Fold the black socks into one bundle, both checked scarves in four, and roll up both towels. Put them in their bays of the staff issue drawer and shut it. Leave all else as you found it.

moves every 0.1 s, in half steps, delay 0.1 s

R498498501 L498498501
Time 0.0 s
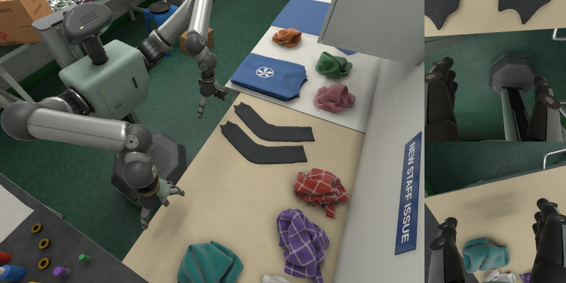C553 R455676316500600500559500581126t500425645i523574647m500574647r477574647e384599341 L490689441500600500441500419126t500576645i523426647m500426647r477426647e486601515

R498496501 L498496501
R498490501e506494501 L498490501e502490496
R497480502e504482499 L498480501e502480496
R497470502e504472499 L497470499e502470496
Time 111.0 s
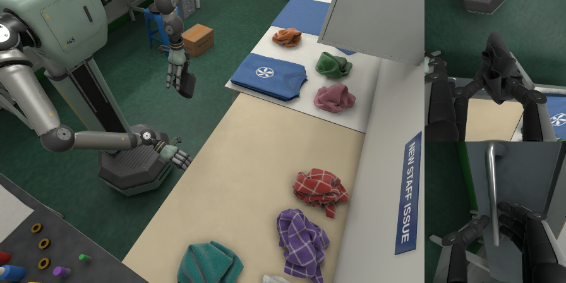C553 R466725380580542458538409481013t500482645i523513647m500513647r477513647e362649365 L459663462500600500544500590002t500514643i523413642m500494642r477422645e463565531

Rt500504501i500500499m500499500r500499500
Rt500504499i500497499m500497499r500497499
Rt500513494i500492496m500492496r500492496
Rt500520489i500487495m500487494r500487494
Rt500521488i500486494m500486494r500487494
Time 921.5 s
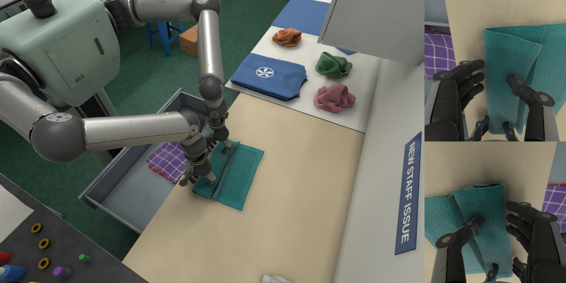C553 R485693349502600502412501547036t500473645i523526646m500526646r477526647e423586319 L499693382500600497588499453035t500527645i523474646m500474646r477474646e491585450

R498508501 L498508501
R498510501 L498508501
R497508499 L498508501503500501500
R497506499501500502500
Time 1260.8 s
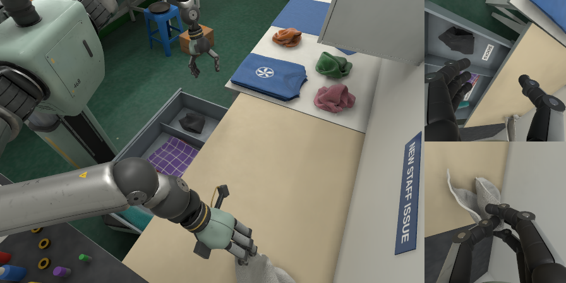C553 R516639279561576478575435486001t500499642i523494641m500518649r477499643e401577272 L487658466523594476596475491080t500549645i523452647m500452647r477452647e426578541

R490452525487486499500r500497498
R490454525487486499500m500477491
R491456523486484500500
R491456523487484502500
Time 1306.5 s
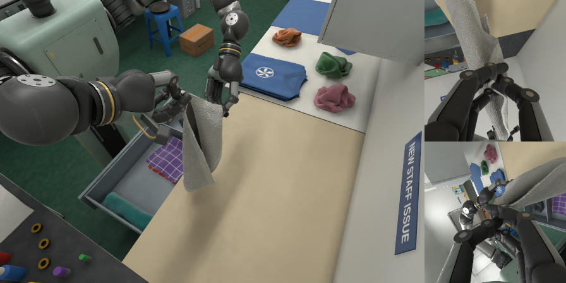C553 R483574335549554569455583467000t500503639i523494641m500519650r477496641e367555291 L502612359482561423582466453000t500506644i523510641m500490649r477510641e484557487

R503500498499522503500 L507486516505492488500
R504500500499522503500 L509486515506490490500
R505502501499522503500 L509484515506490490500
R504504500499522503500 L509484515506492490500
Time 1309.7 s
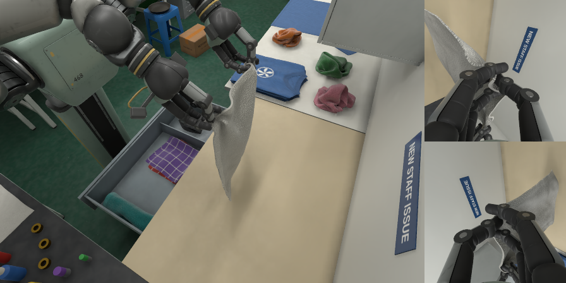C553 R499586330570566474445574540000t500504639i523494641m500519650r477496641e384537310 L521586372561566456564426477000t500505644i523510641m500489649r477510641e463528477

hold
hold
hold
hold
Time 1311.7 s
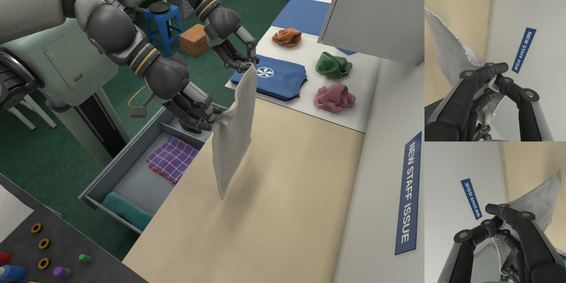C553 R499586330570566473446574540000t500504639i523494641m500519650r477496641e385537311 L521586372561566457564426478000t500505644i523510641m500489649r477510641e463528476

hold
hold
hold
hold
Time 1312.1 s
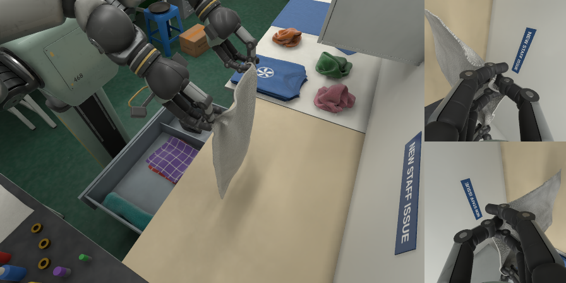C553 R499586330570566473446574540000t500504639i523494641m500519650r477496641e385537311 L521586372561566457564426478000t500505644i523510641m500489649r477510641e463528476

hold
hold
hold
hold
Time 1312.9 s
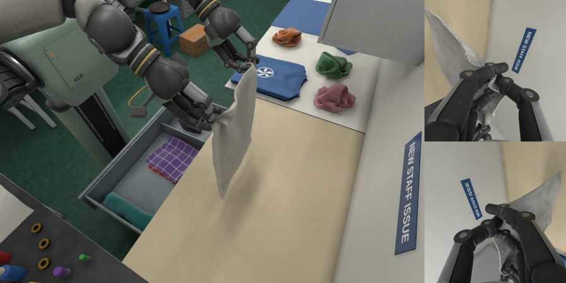C553 R499586330570566473446574540000t500504639i523494641m500519650r477496641e385537311 L521586372561566457564426478000t500505644i523510641m500489649r477510641e463528476

hold
hold
hold
hold
hold
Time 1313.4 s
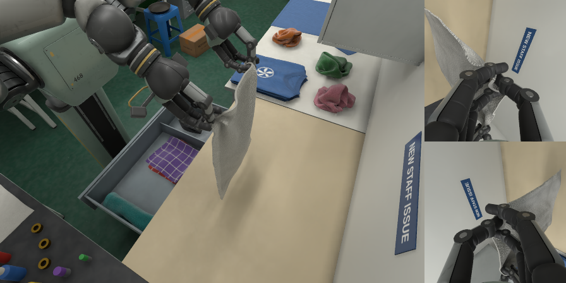C553 R499586330570566473446574540000t500504639i523494641m500519650r477496641e385537311 L521586372561566457564426478000t500505644i523510641m500489649r477510641e463528476

hold
hold
hold
R510498494 L510498497501500497500
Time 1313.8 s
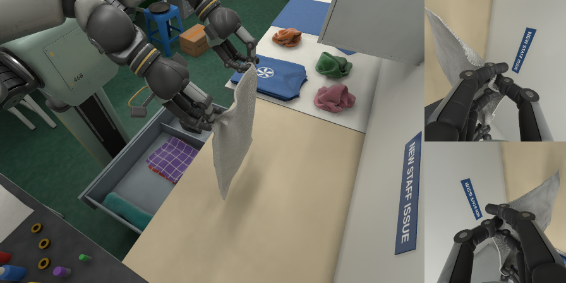C553 R499586330570566473446574540000t500504639i523494641m500519650r477496641e385537311 L521586372561566457564426478000t500505644i523510641m500489649r477510641e463528476

R522500487497500499500 L523500491502500496500
R528504484496500500500 L531502489502500496500
R528502484496500500500 L532502488502500496500
R526500485496500500500e518502510 L528500488502500496500
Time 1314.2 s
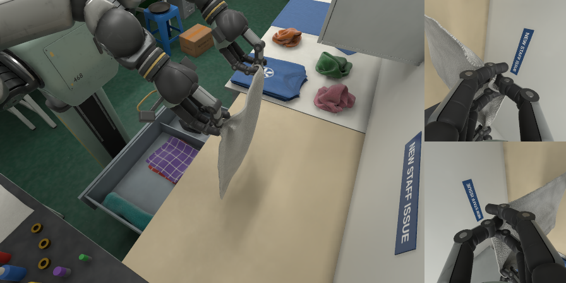C553 R504587327570566471446575539000t500504639i523494641m500519650r477496641e388538312 L527587370563565458562425476000t500505644i523510641m500489649r477510641e464529473

R523500484495500499500e518502510 L526500489502500496500
R522500487e520506509 L526500489501500495500
R524502486496500500500 L528500488501500495500
R526504485496500500500 L528502488
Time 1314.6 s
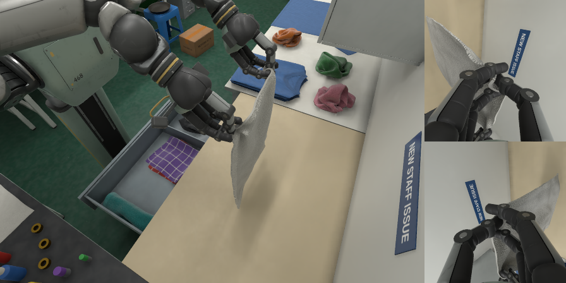C553 R510587323570564469446576536000t500504639i523494641m500519650r477496641e391538314 L533587367565564459560424475000t500505644i523510641m500489649r477510641e466530469

R528504484495500499500 L528502488502500496500
R526504485 L528502488501500495500
R524502486496502498500 L525502487501500495500
R524502486495502499500 L526502489
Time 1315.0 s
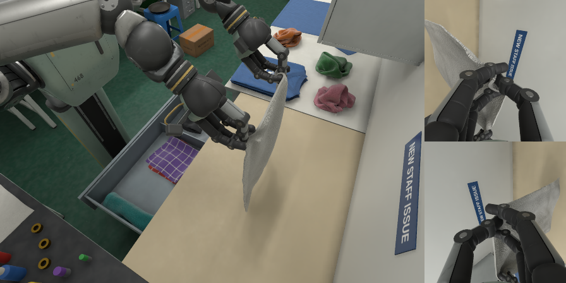C553 R516588319570563467446577534000t500504639i523494641m500519650r477496641e395540316 L540588364566563460558423474000t500505644i523510641m500489649r477510641e467532464

R525504487496500500500 L525502487502500496500
R527504486496500500500 L527504486501500495500
R526504485495500499500 L527502486501500495500e518524475
R524504486 L525502487e526532477
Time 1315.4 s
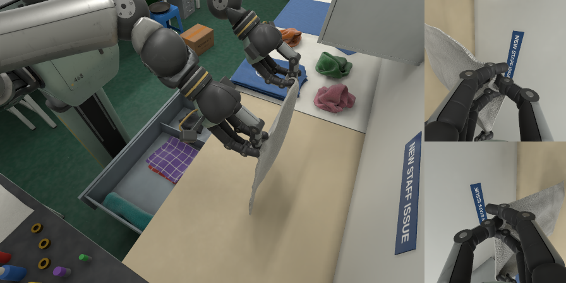C553 R523589316570562465446578531000t500504639i523494641m500519650r477496641e400542318 L546589361568562461555421473000t500505644i523510641m500489649r477510641e469534459

R525504487499500498500 L525504487501500497500e525534480
R525504487498500497500 L527504486498500497500
R524504486 L525504487
R524506486 L525504487498500497500
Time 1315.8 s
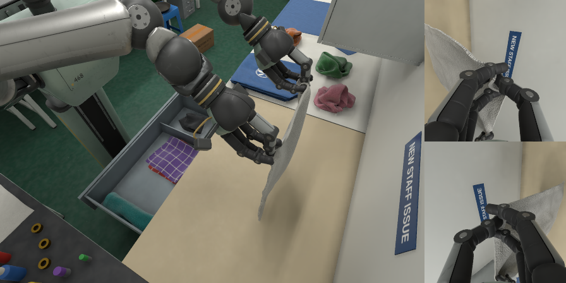C553 R529591313571560464448580530000t500504639i523494641m500519650r477496641e404544320 L553590357569560461554420473000t500505644i523510641m500489649r477510641e473540456

R524506486499500498500 L524504486
R527506486498500497500 L525506487
R526508485 L525506487499500498500
R524508486 L527506486498498497500
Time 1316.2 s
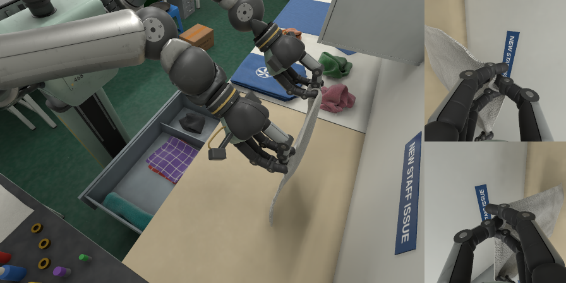C553 R535592309572559464449581529000t500504639i523494641m500519650r477496641e408547321 L559592354570559461553420473000t500505644i523510641m500489649r477510641e474543451

R524508486499502498500 L525508487
R525508487498502497500 L525506487498500497500e515536475
R522506489498500497500 L523506488
R512504493 L515504494
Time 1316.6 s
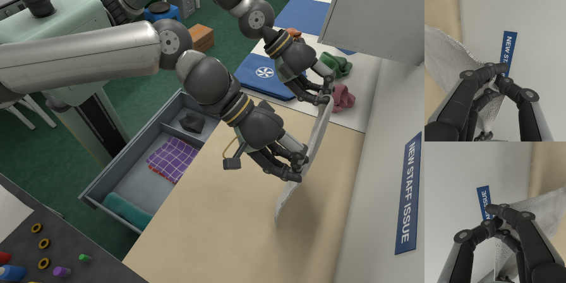C553 R541594306572558463450582529000t500504639i523494641m500519650r477496641e413551324 L565594351571558460552418475000t500505644i523510641m500489649r477510641e476548446

R502498499
hold
hold
hold
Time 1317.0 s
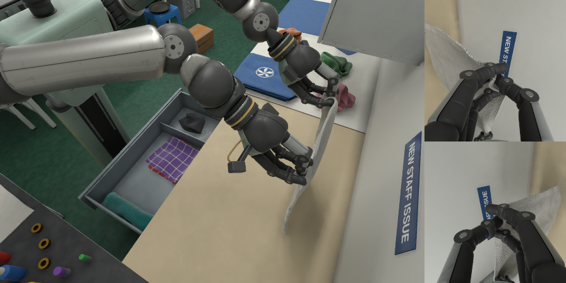C553 R542595305573557463450582529000t500504639i523494641m500519650r477496641e414552325 L566594350572557460552418475000t500505644i523510641m500489649r477510641e477550445

hold
hold
hold
hold
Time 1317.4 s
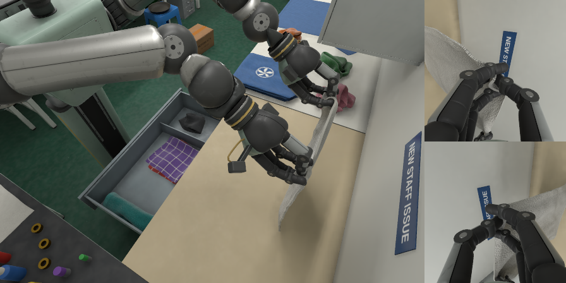C553 R543595305573557463450582529000t500504639i523494641m500519650r477496641e414552325 L566594350571557460552418475000t500505644i523510641m500489649r477510641e477550445

hold
hold
hold
hold
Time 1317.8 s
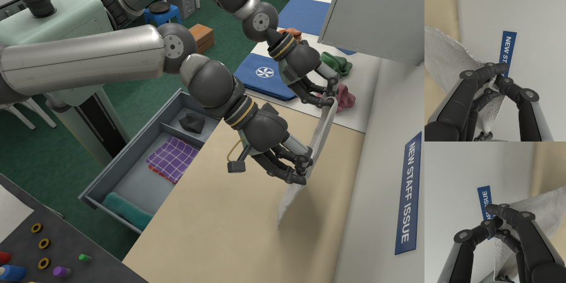C553 R543595305573557463450582529000t500504639i523494641m500519650r477496641e414552325 L566594350572557460552418475000t500505644i523510641m500489649r477510641e477550445

hold
hold
hold
hold
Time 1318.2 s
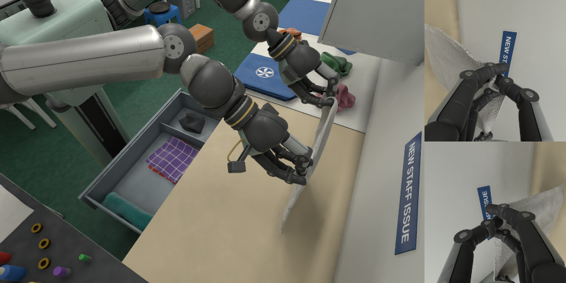C553 R543595305573557463450582529000t500504639i523494641m500519650r477496641e414552325 L566594350572557460552418475000t500505644i523510641m500489649r477510641e477550445

R489512504501500502500 L488512507
R482526509 L481526511501500502500
R479530512502500503500 L479532512502500503500
R478530513 L478530511503500505500
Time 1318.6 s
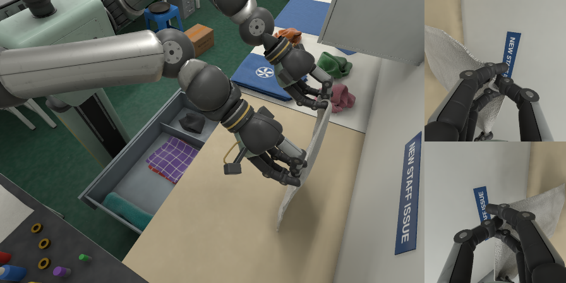C553 R540599306572559463449581529000t500504639i523494641m500519650r477496641e413552323 L564598351571558461552419474000t500505644i523510641m500489649r477510641e477550447

R477530512502500503500e495502491 L477530512
R477530512503500505500 L477530512502500503500
R477528512503500505500 L476530514503500505500
R478528513502500503500 L478528513
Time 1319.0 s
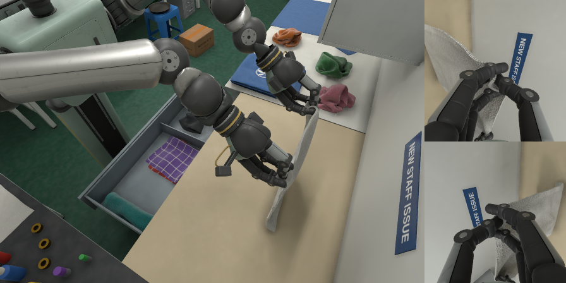C553 R536606309570562464447579531000t500504639i523494641m500519650r477496641e411552320 L560605354569561462555421473000t500505644i523510641m500489649r477510641e479551450

R475528513503500505500 L477526512503500505500
R475526513504498507500 L475526513504502507500
R477524512504498507500 L475524513504502507500
R476524514503500505500 L476526514503500505500
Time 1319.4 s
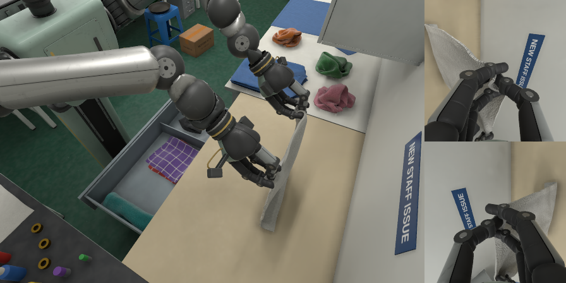C553 R531612311568565466443576532000t500504639i523494641m500519650r477496641e410553318 L555611356566565463558424471000t500505644i523510641m500489649r477510641e480552452

R476524514503500505500 L476524514501500506500
R476524514504500507500 L475524513502500508500
R475524513504500507500 L473524514504500507500
R473524514504500507500 L473524514504500507500
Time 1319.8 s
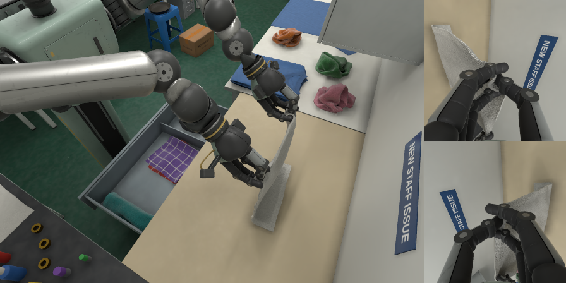C553 R526618314565569468440572534000t500504639i523494641m500519650r477496641e409554316 L550617359563569464562428469000t500505644i523510641m500489649r477510641e481552455

R473522514502500508500 L473524514504500507500
R474522515502500508500 L473522514504500507500
R474522515503500505500 L474522515504500507500
R473524514503500505500 L474524515504500507500
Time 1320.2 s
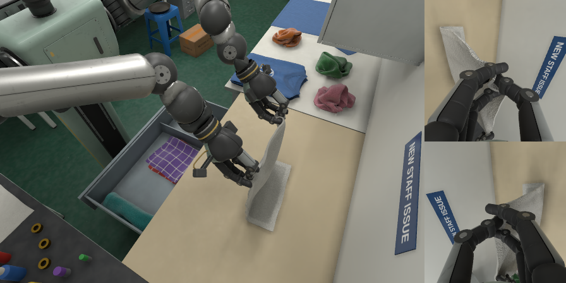C553 R521624317561573470436568536000t500504639i523494641m500519650r477496641e408554314 L545623362559573466565432467000t500505644i523510641m500489649r477510641e482553456

R473524514504500507500 L473524514503500505500
R473522514504500507500 L473522514503500505500e501502502
R474522515504498507500e500502500 L473522514504500507500e500502500
R473522514504500507500 L473522514502500508500e503506501
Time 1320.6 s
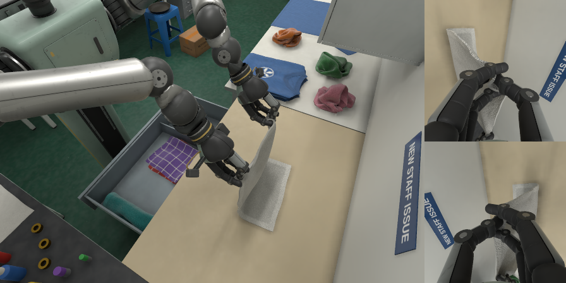C553 R515629320557577472433564538000t500504639i523494641m500519650r477496641e407555312 L539629365556577468568436465000t500504644i523510641m500489649r477510641e482553458

R475522513504500507500 L473522514502500508500
R476524514504500507500 L474524515504500507500
R474524515503500505500 L476524514503500505500
R473524514503500505500 L475524513504500507500
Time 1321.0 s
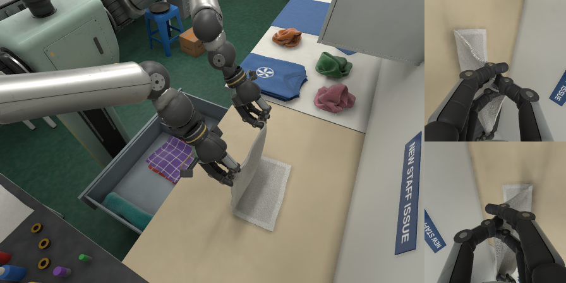C553 R510635323553580474430559540000t500504639i523494641m500519650r477496641e406556312 L534634368552580470572440464000t500504644i523510641m500489649r477510641e483554459

R473524514502500508500 L473522514504500507500
R475524513503498510500 L473524514504502507500
R476524514505498509500 L474526515505500509500t500480488
R475524513505500509500 L475524513505500509500
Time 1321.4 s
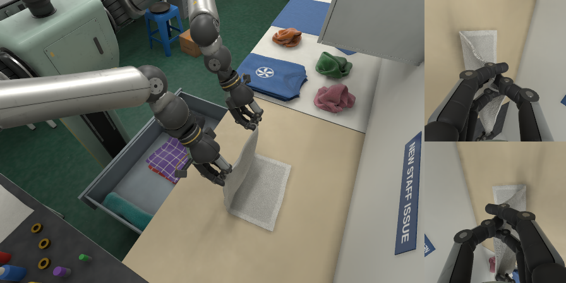C553 R505641325549584476426554540000t500504639i523494641m500519650r477496641e406557310 L529640371547584473574445461000t500504644i523510641m500489649r477510641e484556460

R473526514505500509500 L474524511503500510500
R475524513505500509500 L475524513503500510500
R476524514505500509500 L474526515505500509500
R476526514505500509500 L474524515505500509500
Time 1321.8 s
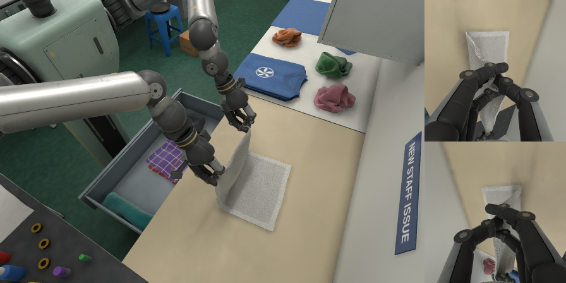C553 R499646328543588480423548542000t500504639i523494641m500519650r477496641e406559309 L523646373541588475578452460000t500504644i523510641m500488649r477510641e485558461

R473526514505500509500 L476524514505500509500
R473524514503500510500 L475524513505500509500
R475524513503500510500 L473526514505500509500e502506496
R476526514505500509500t500510494 L473526514503500510500
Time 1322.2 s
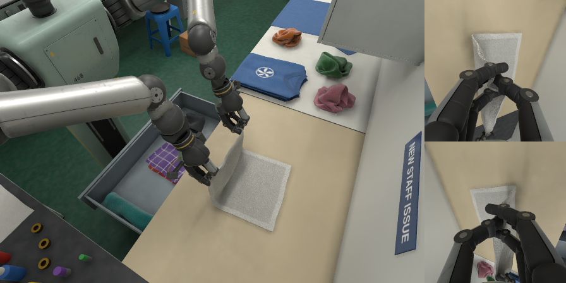C553 R494652331537591483420541544000t500504639i523494641m500519650r477496641e406561308 L518652376536591479581459458000t500504644i523510641m500488649r477510641e486559461

R476526514504500507500 L475524513502500508500
R473524514504500507500e504508500 L475524513504500507500
R473524514505498509500e504508500 L476524514505502509500
R475524513505498509500e504510500 L473524514505502509500
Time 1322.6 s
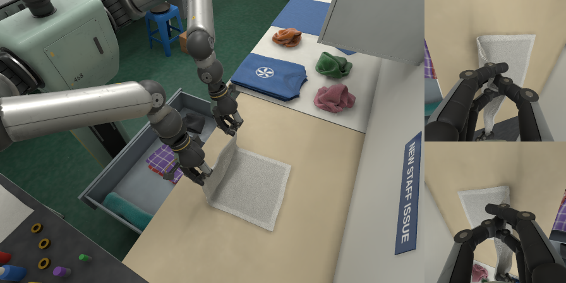C553 R489658334532594486418535545000t500504639i523494641m500519650r477496641e407563308 L513658379530594482583465457000t500504643i523510641m500488650r477510641e486561461

R475526513505500509500 L473524514505500509500
R476524514505500509500 L475524513505500509500
R475524513505500509500 L475524513505500509500
R473524514503500510500 L474526515505500509500
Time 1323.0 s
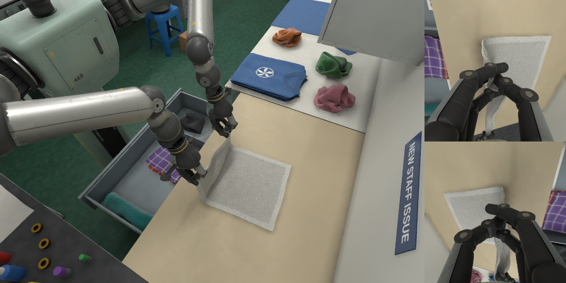C553 R484664337526596490415528546000t500504639i523494641m500519650r477496641e407565307 L508663382524596485585472455000t500503643i523510641m500488650r477510641e487563461

R473524514503500510500 L474524515503500510500
R474524515505500509500 L476522514503500510500
R476524514506500510500 L475522513505500509500
R476522514507500512500 L473524514507500512500
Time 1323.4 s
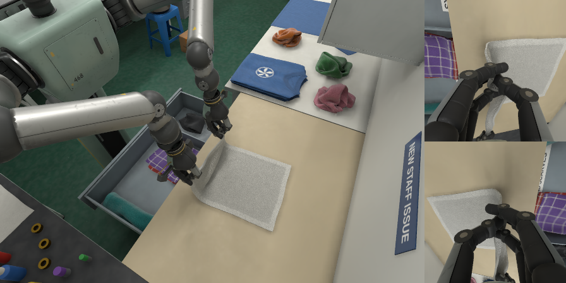C553 R478670340519598493414520547000t500505639i523494641m500519650r477496641e408568307 L502669385517598488587480454000t500503643i523510641m500488650r477510641e488566461

R475524513507500512500 L475524513508500514500
R475524513507498512500 L477522512508500514500
R475522513506498515500m500475490 L475522513505500513500
R475522513506500515500 L473522514505500513500
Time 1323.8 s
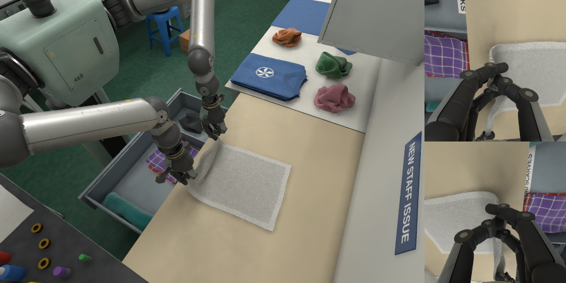C553 R473675342509600498412509547000t500505639i523494641m500519650r477496641e409571306 L497675387507600494588491453000t500503643i523510641m500488650r477510641e489570459

R475522513508500514500 L474522515506500515500e502512487
R475522513508500514500 L476522514508502514500
R473524514508500514500 L475522513507502512500
R476524514507500512500 L475522513507500512500
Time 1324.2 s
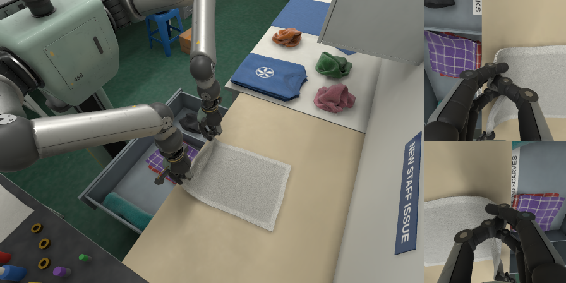C553 R467680345499600504412497547000t500505638i523494641m500519650r477496641e411575307 L491680390497600499588502453000t500503643i523510641m500487650r477510641e489572457

R474522515505500513500 L475522513506500515500
R475520513505500513500 L475520513505500513500
R486512508 L485512509504500507500
R494504501502500503500
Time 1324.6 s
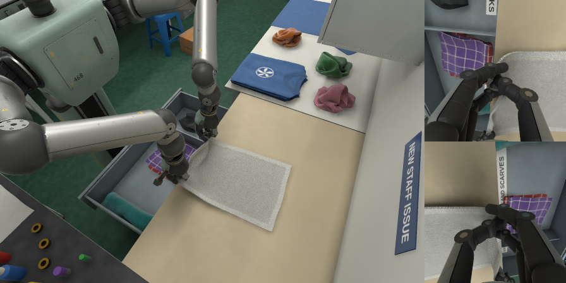C553 R462685348489599508413487547000t500505638i523494641m500519650r477496641e412579308 L486685393488599504587513453000t500503643i523510641m500487650r477510641e490576456

hold
hold
hold
R498498501 E503510
E508527
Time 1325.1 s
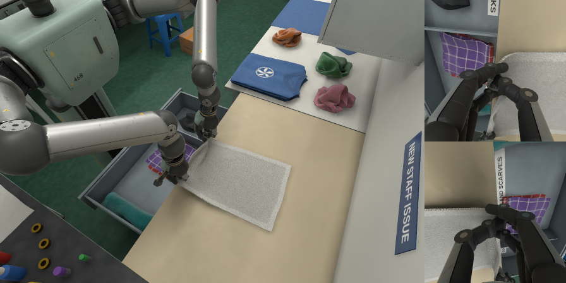C553 R462685348489599509413486546000t500505638i523494641m500519650r477496641e413579308 L486685393487599504587513453000t500503643i523510641m500487650r477510641e490577455

E513542
E512540
hold
hold
